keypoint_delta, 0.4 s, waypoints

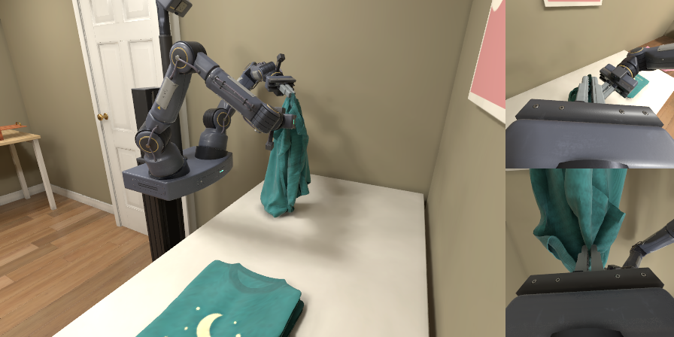R 126 194 1044, 40 21 89, -91 0 41, 5. L 141 96 1076, 34 34 -88, -93 0 -36, 5. Base. Camera 580, 0 34 94, 100 1 0

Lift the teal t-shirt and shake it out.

R500500500496500502504500498 L499500500464500486538499514 B500500500
